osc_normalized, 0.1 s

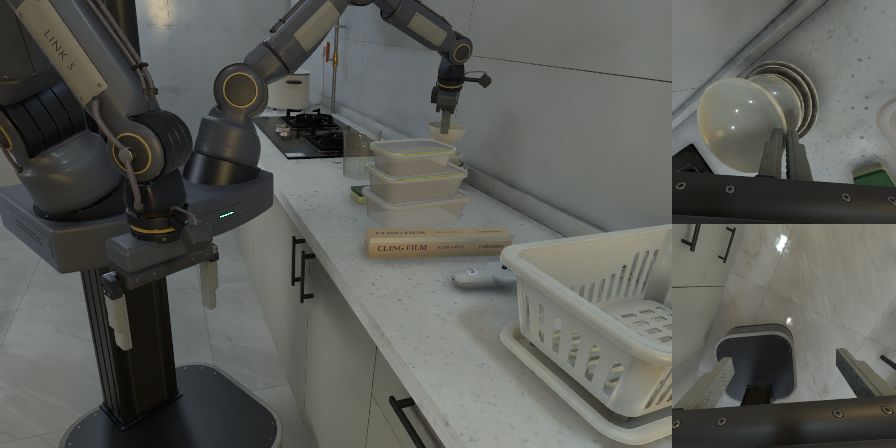R 398 -199 909, 0 0 -100, 0 -100 0, 110. L 278 740 1015, -12 29 -95, 34 -89 -31, 5. Base. Camera 867 -455 1264, -57 72 -39, 76 64 6

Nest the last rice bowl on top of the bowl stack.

[0.000, 0.000, 0.000, 0.000, 0.000, 0.000, -1.00, -0.004, 0.000, -0.082, 0.000, 0.000, 0.000, 1.00, 0.000, 0.000, 0.000]
